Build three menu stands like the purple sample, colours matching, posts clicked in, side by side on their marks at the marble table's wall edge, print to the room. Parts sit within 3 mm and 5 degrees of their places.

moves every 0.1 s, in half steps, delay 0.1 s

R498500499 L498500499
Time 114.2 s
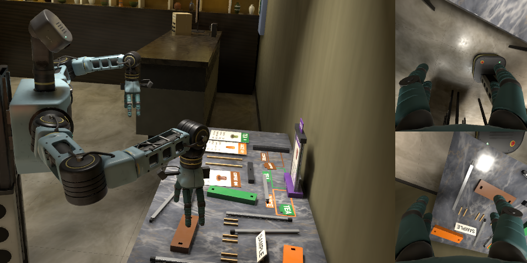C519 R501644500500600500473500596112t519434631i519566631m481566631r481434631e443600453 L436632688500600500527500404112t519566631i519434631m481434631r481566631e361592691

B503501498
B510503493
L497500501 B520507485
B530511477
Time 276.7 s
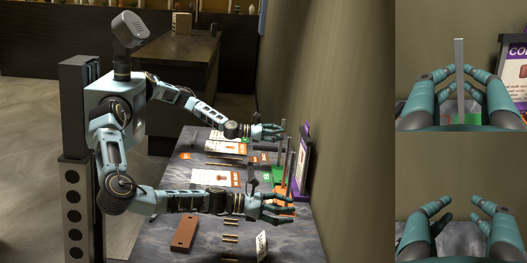C519 R576652518599503487487499401033t518475630i519525631m481525631r481475631e451634499 L601648676599500490490504401006t519509630i519486630m481488630r481510630e487625725

hold
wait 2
L497504501
L497508501
L497512501
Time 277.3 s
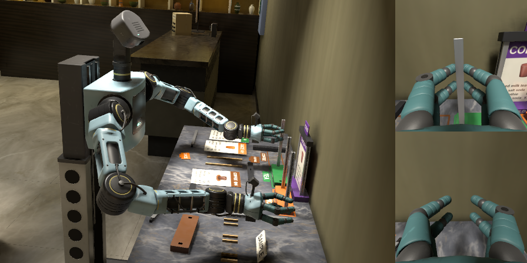C519 R576652518599503487487499401033t518475630i519525631m481525631r481475631e451634500 L601649676599499490490504401006t519509630i519486630m481488630r481510630e487625725

L500516500
L500518500
L499522502
L499522502
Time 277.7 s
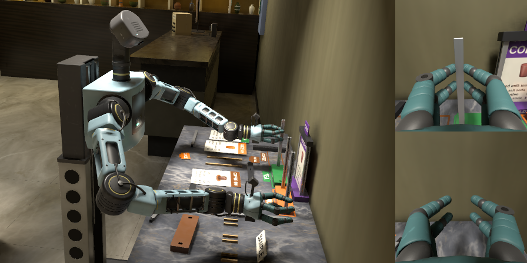C519 R576652518599503487487499401033t518475630i519525631m481525631r481475631e451634500 L601649676599498490490504401006t519509630i519486630m481488630r481510630e488626724

hold
Lt499468476i500546460m500546459r500455459
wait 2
L499514502
L499508502
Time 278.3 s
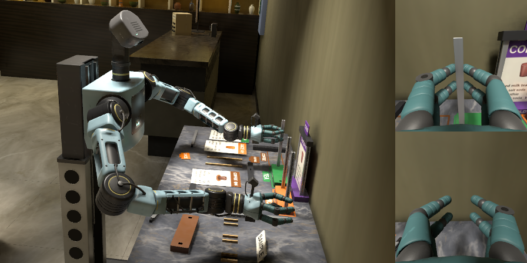C519 R576652518599503487487499401033t518475630i519525631m481525631r481475631e452634500 L601649676599498490490504401006t519508630i519486631m481488631r481510630e488626724

L499504502
L499498502
L497496501
L496494503
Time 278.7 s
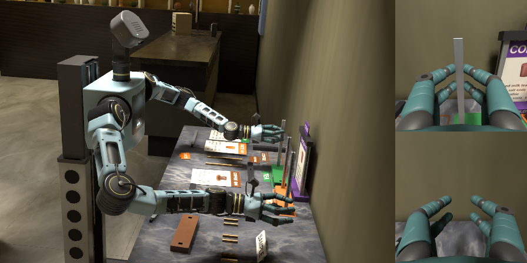C519 R576652518599503487487499401033t518475630i519525631m481525631r481475631e451634500 L602649676599500490490504401006t518508630i519486631m481488631r481510630e488625725

hold
hold
hold
L496500503
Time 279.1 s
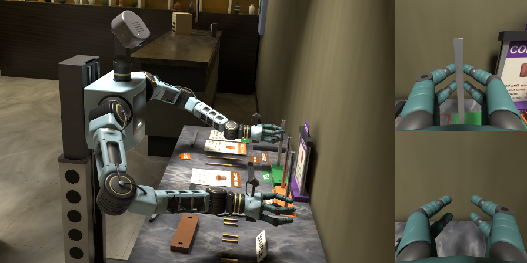C519 R576652518599503487487499401033t518475630i519525631m481525631r481475631e451634499 L601649676599500490490504401006t518508630i519486631m481488631r481510630e487625725

L496502503
hold
L498504503t500475484i500539473m500539472r500463472
Lt500491496i500515494m500515493r500485493
Lt500501500i500499500m500499500r500501500
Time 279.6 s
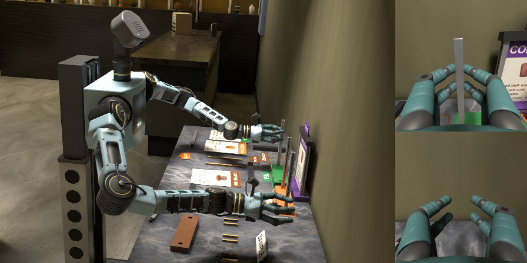C519 R576652518599503487487499401033t518475630i519525631m481525631r481475631e451634499 L601649676599500490490504401007t518509630i519486631m481487631r481510630e487625725

Lt500503500i500497500m500497500r500503500
Lt500504500i500495500m500495500r500504500
L499502502t500514500i500488500m500488500r500513500
Lt500516500i500490500m500490500r500514500
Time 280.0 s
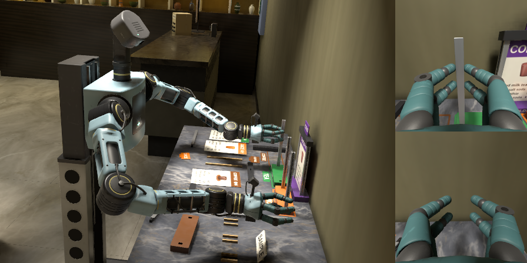C519 R576652518599503487487499401033t518475630i519525631m481525631r481475631e451634500 L601650677599500490490504401015t518513630i519482631m481483631r481515631e487626725

Lt500511501i500495500m500493500r500510500
Lt500503501m500498500r500504500
hold
L497498501r500499500
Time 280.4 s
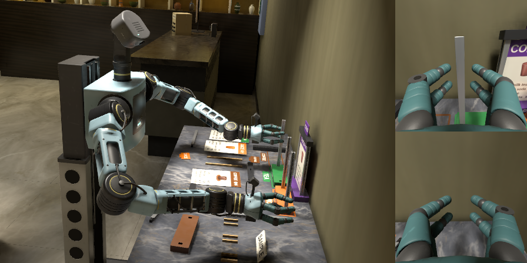C519 R576652518599503487487499401033t518475630i519525631m481525631r481475631e451634499 L601650677599500490490504401035t518525631i519475631m481475631r481526631e487626725

L490498501
L478498502
L467498502
L460498503
L454498504
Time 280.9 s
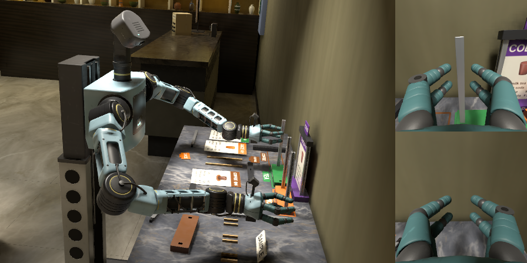C519 R576652518599503487487499401033t518475630i519525631m481525631r481475631e451634499 L598650677599500490490504401034t518525631i519475631m481475631r481525631e485625727

L454500504
L463500504
L476498502
hold
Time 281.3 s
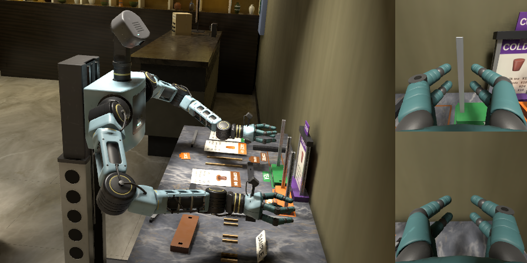C519 R576652518599503487487499401033t518475630i519525631m481525631r481475631e451634499 L592650678599500490490504401034t518525631i519475631m481475631r481525631e482623730

L493498501
hold
hold
hold
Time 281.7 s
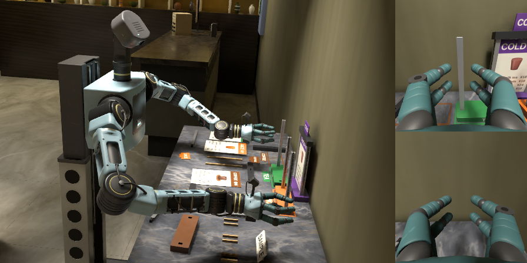C519 R576652518599503487487499401033t518475630i519525631m481525631r481475631e451634500 L591649678599500490490504401034t518525631i519475631m481475631r481525631e481623730

B500501500
B500507500
B500520500
B500535500
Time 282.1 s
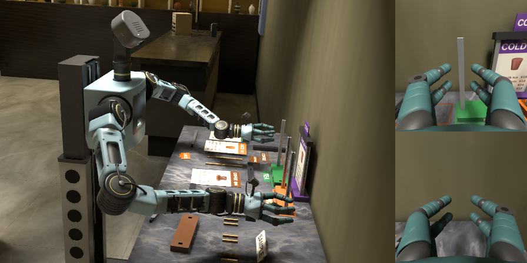C519 R576653520599503487487500401033t518475630i519525631m481525631r481475631e452634503 L591649680599500490490505401034t518525631i519475631m481475631r481525631e482623733

B500548500
B499557500
B499561500
B499561500
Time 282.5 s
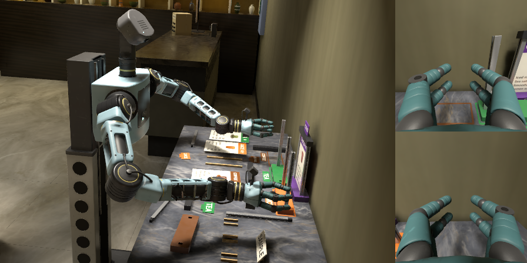C519 R579652544599503487487499401033t518475630i519525631m481525631r481475631e454634525 L594650703599500490490504401034t518525631i519475631m481475631r481525631e484623755

B500557500
B500550500
B500538500
B500524500
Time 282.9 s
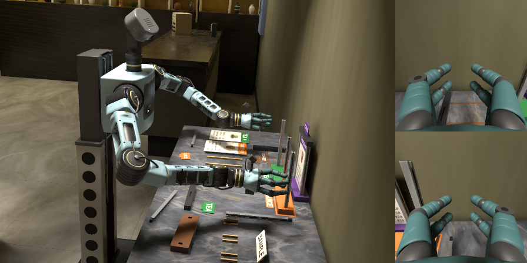C519 R581652565599503487487499401033t518475630i519525631m481525631r481475631e456634545 L596650725599500490490504401034t518525631i519475631m481475631r481525631e486623776

B500510500
hold
hold
hold
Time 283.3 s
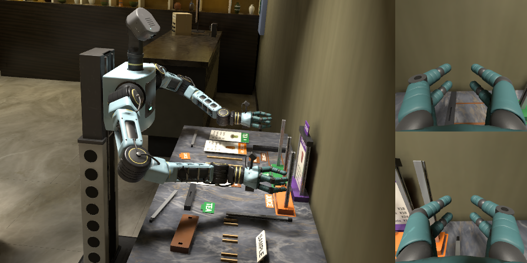C519 R581652566599503486487499401033t518475630i519525631m481525631r481475631e457634548 L596649726599500489489504401034t518525631i519475631m481475631r481525631e487623778

hold
hold
hold
hold
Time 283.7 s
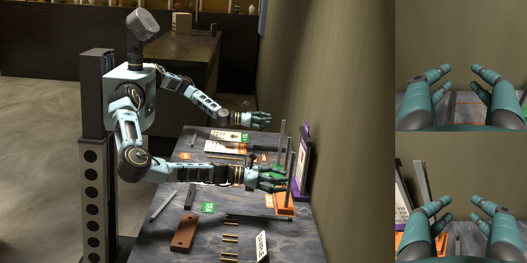C519 R581652567599503487487499401033t518475630i519525631m481525631r481475631e457634548 L596650726599500490490504401034t518525631i519475631m481475631r481525631e486623778

R497500498499498502500m500499500r500501500
R494500499492490507500t500502500i500496500m500496499r500505499
R489502496482480515500t500509498i500486496m500485496r500515496
R483506490469466522500t500503500i500495499m500494499r500506499
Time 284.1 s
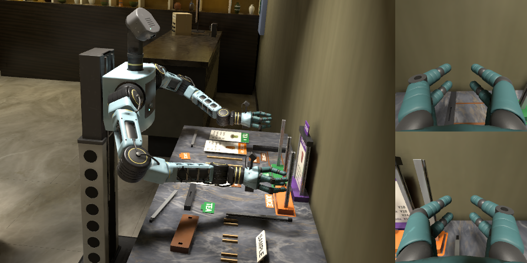C519 R581653567599505490491495401027t518478630i519521630m481521630r481480630e456632547 L596650726599500490490504401034t518525631i519475631m481475631r481525631e486623778

R478512483458454527500t500499501i500502501m500503501r500497501
R473518478449448526500
R473522475443444523500
R472524477439444519500
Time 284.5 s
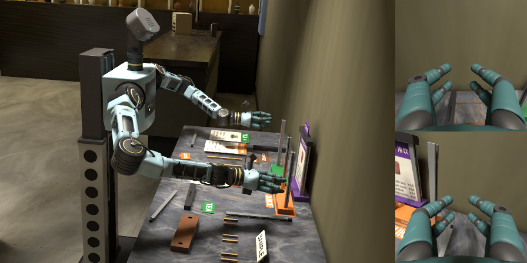C519 R578655565597519512518471406028t518477631i519522631m481522631r481478631e452623541 L596649726599500490490504401034t518525631i519475631m481475631r481525631e486623778

R472526480437446515500m500501500
R474524485436448512500
R476522489435448509500
R478518494433450508500
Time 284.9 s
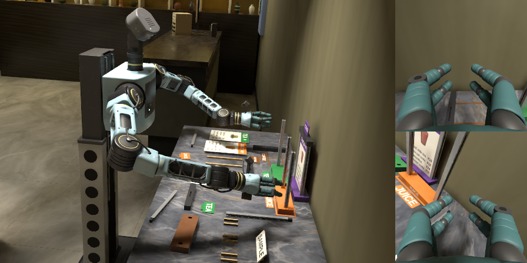C519 R574659562589534530545445430029t518477631i519523631m481523631r481477631e451620540 L596649726599500490490504401034t518525631i519475631m481475631r481525631e486623778

R479516497433450506500
R479514500433450506500
R481512505433450506500
R482510508433452506500
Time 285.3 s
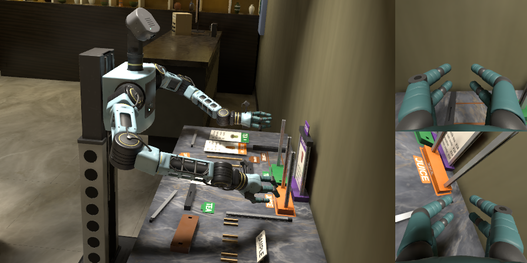C519 R571662562578549538561427468029t518477631i519523631m481523631r481477631e452619540 L596649726599500490490504401034t518525631i519475631m481475631r481525631e486623778

R484508512433452506500
R486504513432450507500
R487504515432450510500e534488505
R487502515434448511500
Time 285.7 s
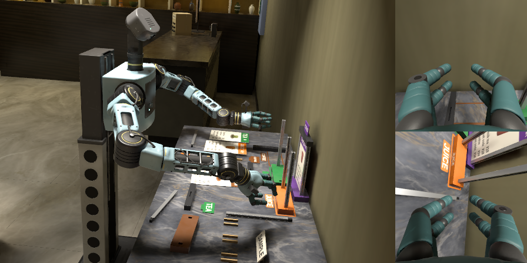C519 R568664564566566536566426513029t518477631i519523631m481523631r481477631e456617541 L596649726599500490490504401034t518525631i519475631m481475631r481525631e486623778

R487502518435448514500
R489502519438446516500
R489502519439446519500
R491502520442444522500
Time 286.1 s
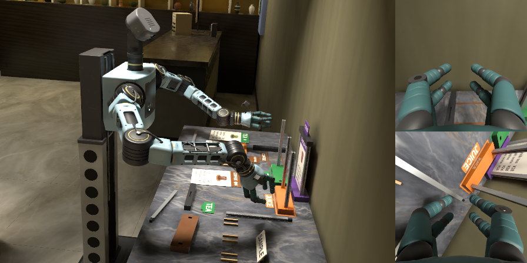C519 R566665567551581528561443555029t518477631i519523631m481523631r481477631e462616542 L596649726599500490490504401034t518525631i519475631m481475631r481525631e486623778

R491502520444442526500
R494502519449440529500
R494504519452440533500
R495504518457438536500
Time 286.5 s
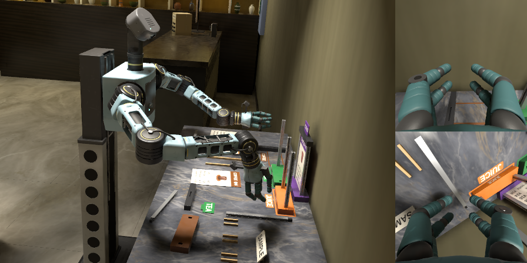C519 R565666570531594516545471584029t518477631i519523631m481523631r481477631e472616547 L596649726599500490490504401034t518525631i519475631m481475631r481525631e486623778

R496506516462440538500
R496506511470446536500
R497506510477454533500
R497504505485466523500
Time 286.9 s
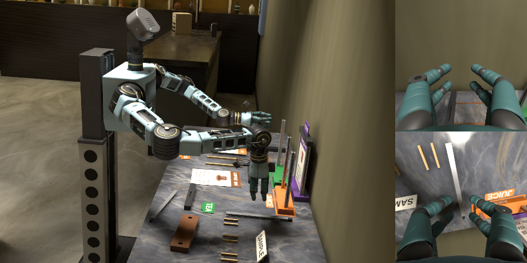C519 R564667571508600504520494598029t518477631i519523631m481523631r481477631e484615554 L596650726599500490490504401034t518525631i519475631m481475631r481525631e486623778

R498502503490478517500
R497500501494488510500
R497500501497494505500
hold
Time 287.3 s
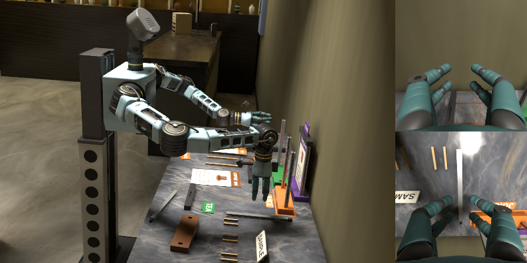C519 R564668572500600500510500599029t518477631i519523631m481523631r481477631e488614558 L596650726599500490490504401034t518525631i519475631m481475631r481525631e486623778

hold
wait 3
R513530498
R526558494
R539584492
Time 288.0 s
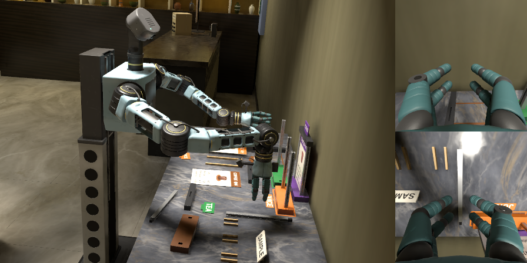C519 R565670571500600500510500599029t518477631i519523631m481523631r481477631e489615560 L596649726599500490490504401034t518525631i519475631m481475631r481525631e486623778

R542592491
R531586494
R515574497
R504554497498500499500
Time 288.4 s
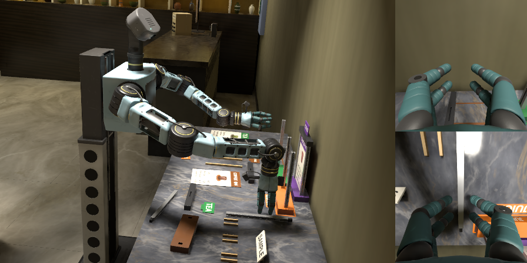C519 R571683570499600501510499599029t518477631i519523631m481523631r481477631e495619569 L596650726599500490490504401034t518525631i519475631m481475631r481525631e486623778

R500534500
R498518499
R497508501
hold
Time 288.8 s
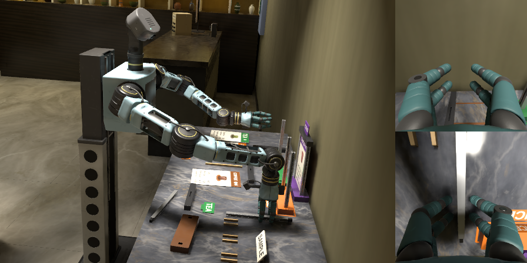C519 R571689570500600500510500599029t518477631i519523631m481523631r481477631e496621571 L596649726599500490490504401034t518525631i519475631m481475631r481525631e486623778

Rt500505500i500495500m500495500r500505500
hold
hold
Rt500505500i500495500m500495500r500505500
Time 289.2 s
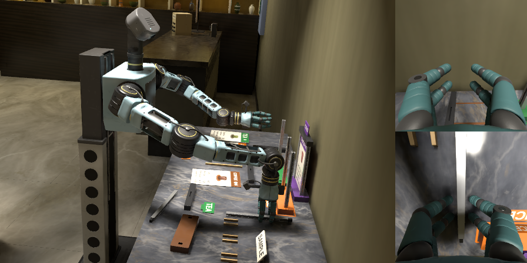C519 R571689570500600500510500599024t518480631i519520631m481519631r481480631e496621571 L596649726599500490490504401034t518525631i519475631m481475631r481525631e486623778

Rt500505500i500495500m500496500r500505500
Rt500505500i500495500m500496500r500505500
Rt500506500i500495500m500496500r500505500
Rt500506500i500495500m500496500r500505500
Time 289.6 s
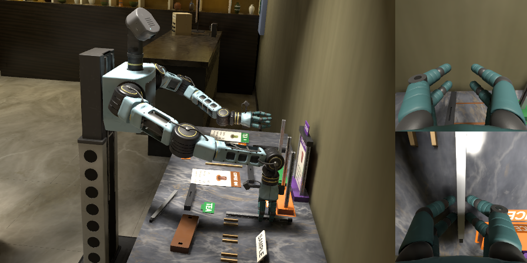C519 R571689570500600500510500599016t518483631i519516631m481515631r481486631e496621571 L596649726599500490490504401034t518525631i519475631m481475631r481525631e486623778

Rt500506500i500495500m500498500r500502500
Rt500506500i500499500m500501500r500500499
Rt500509496i500488495m500488495r500513495
Rt500522488i500468481m500468482r500532481
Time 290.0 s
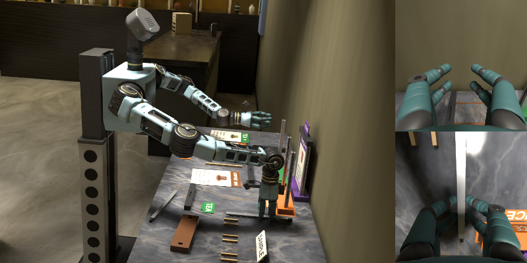C519 R571689570500600500510500600010t518487632i519514632m481514631r481487631e496620571 L596649726599500490490504401034t518525631i519475631m481475631r481525631e486623778

Rt500532478i500455463m500455464r500545464
Rt500533475i500453457m500453458r500546458
Rt500532476r500545459
R497494498t500532477i500454458
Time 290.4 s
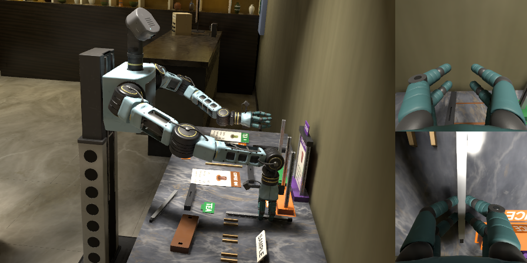C519 R571689570500600500510500600006t518490630i519512631m481512631r481489630e496621571 L596649726599500490490504401034t518525631i519475631m481475631r481525631e486623778

R497480498
R498458499t500531478e502476488
R497438501e500470484
R497446501
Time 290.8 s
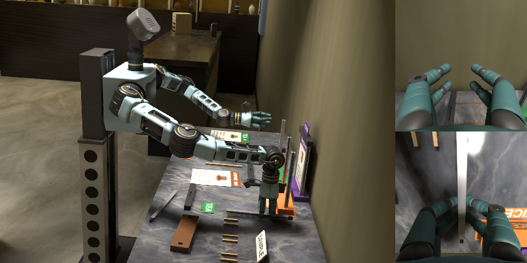C519 R572685570500600500510500600006t518490629i519512631m481512631r481490630e495618568 L596650726599500490490504401034t518525631i519475631m481475631r481525631e486623778

R496464500
hold
hold
hold
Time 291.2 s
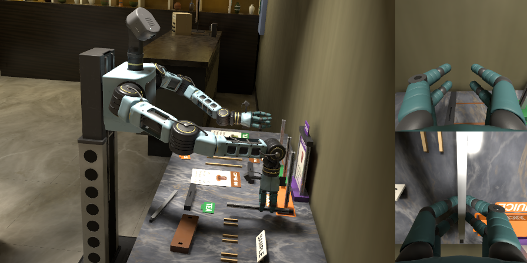C519 R571680570500600500510500599006t518490629i519512631m481512631r481490630e495617567 L596650726599500490490504401034t518525631i519475631m481475631r481525631e486623778

hold
R479488484
R459476463
R431460438
R411448422
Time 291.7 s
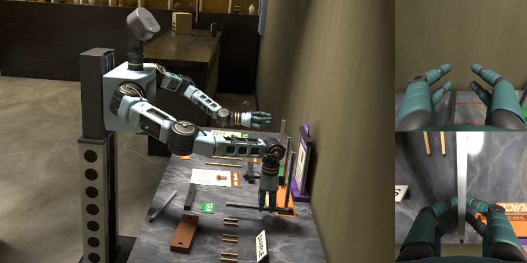C519 R568678567500600500510500599006t518490629i519512631m481512631r481490630e490616561 L596650726599500490490504401034t518525631i519475631m481475631r481525631e486623778

R399440414t500531479m500454457
R396438412
R409446421
R425454437
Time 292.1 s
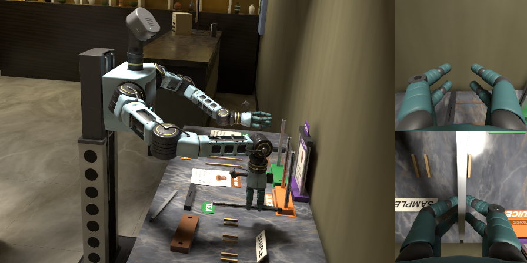C519 R554670554501600500510500599006t518490629i519512631m481512631r481490630e475613547 L596649726599499490490504401034t518525631i519475631m481475631r481525631e486623778

R452472459
hold
hold
hold
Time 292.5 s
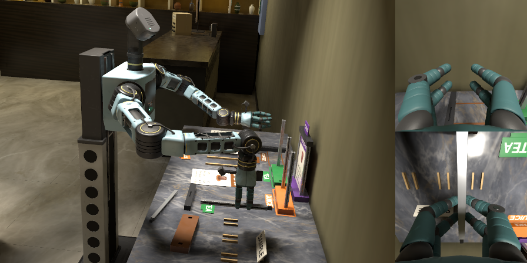C519 R546666548500600500510500599006t518490629i519512631m481512630r481490630e469611544 L596649726599500490490504401034t518525631i519475631m481475631r481525631e486623778

R497496501
hold
hold
B500507500
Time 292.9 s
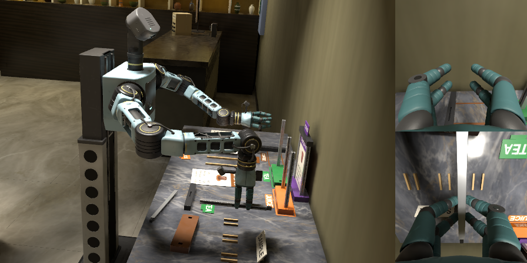C519 R546665548500600500510500599006t518490629i519512631m481512630r481490630e469611544 L596649726599500490490504401034t518525631i519475631m481475631r481525631e486623778

Rt500530480i500454457 B500520500
B500536501
B500548501
R499494511 B500557501
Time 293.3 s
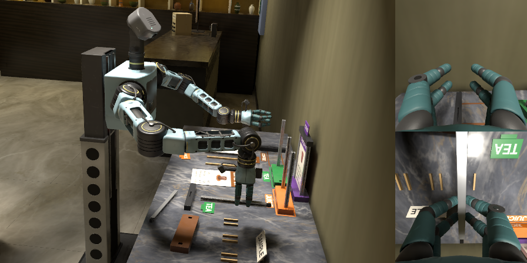C519 R548665560500600500510500600006t518490630i519512631m481512630r481490630e471611557 L598649739599500490490504401034t518525631i519475631m481475631r481525631e488623791

B500562501
B499562501
B499558501
B500551501
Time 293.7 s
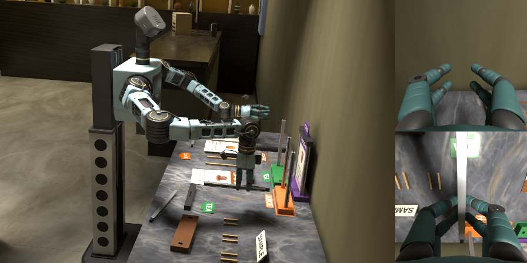C519 R551665586500600500510500600006t518490630i519512631m481512630r481490630e474611582 L600650765599500490490504401034t518525631i519475631m481475631r481525631e490623816

B500541501
B500527501
B500513500
hold
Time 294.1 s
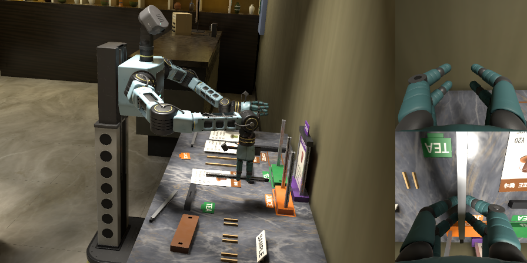C519 R553665599500600500509500600006t518490630i519512631m481512630r481490630e476611594 L602650778600500490490504401034t518525631i519475631m481475631r481525631e491623829

hold
hold
hold
hold
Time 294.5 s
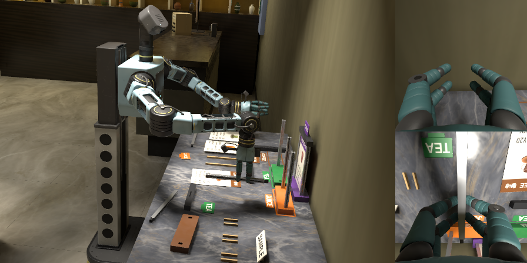C519 R552666598500600500510500600006t518490630i519512631m481512630r481490630e475611594 L601649777600500490490504401034t518525631i519475631m481475631r481525631e491623828

hold
hold
Rt500530481m500454456r500544460
hold
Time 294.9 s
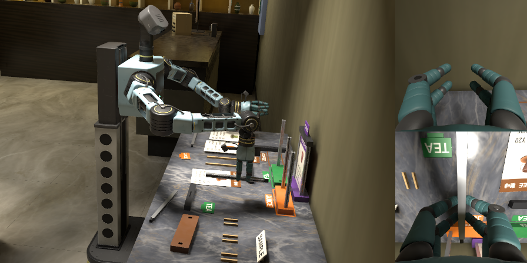C519 R552665598500600500510500600006t518490630i519512631m481512630r481490630e475611594 L601649777600500490490504401034t518525631i519475631m481475631r481525631e491623829

hold
R498494503497488494500
R500490504491474488500
R501486507485456478500
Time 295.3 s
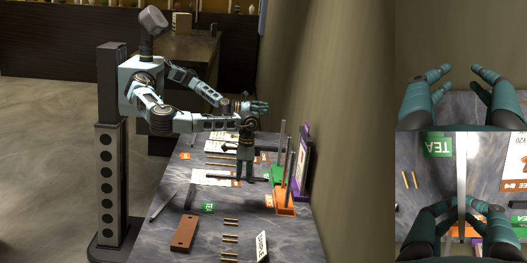C519 R552665598502600499505501600006t518490630i519512630m481512630r481490630e474611594 L602650777600500490490504401034t518525631i519475631m481475631r481525631e491623829

R503482511481442473500
R504480514475434470500
R505478516473432471500
R507478520468432471500
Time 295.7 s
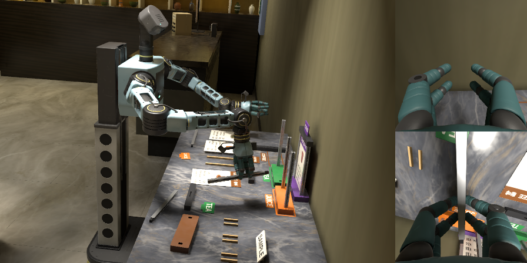C519 R554662600519598490474515595006t518490630i519512630m481512630r481490630e468609591 L601649777600500490490504401034t518525631i519475631m481475631r481525631e491623829

R509478521466432471500
R510478524463434472500
R511478525460434473500
R513478526457436474500
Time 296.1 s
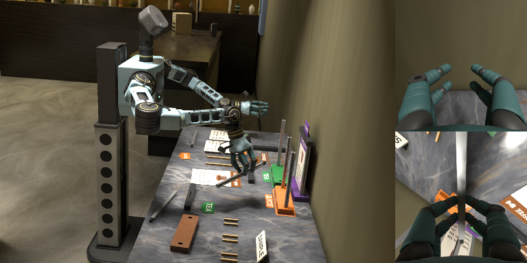C519 R556659603538591482446538575006t518490630i519512630m481512630r481490630e462608589 L601649777600500490490504401034t518525631i519475631m481475631r481525631e491623829

R515478527455438475500
R517478530454440476500
R518478533451442477500
R520478534448444478500
